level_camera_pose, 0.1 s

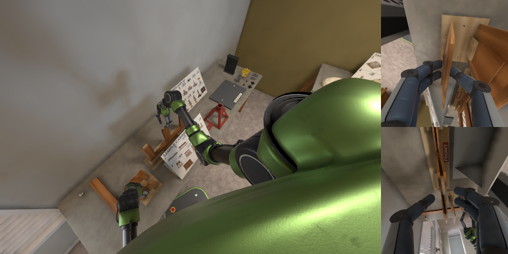R -181 740 474, -13 94 -33, 81 -9 -57, 35, tips 0 -27 146, 12 26 146, -12 26 146. L -276 870 86, 18 97 12, -79 7 62, 9, tips 0 15 146, 12 -11 147, -12 -11 147. Base. Camera 1047, 0 85 52, 100 0 0
R455685369487594467581491443035t500500500i500500500m500500500 L431718271518597512421507562009t500500500i500500500m500500500 B500500500

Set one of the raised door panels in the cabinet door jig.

L431718271518598512422507562000t500473486i500521490m500517491
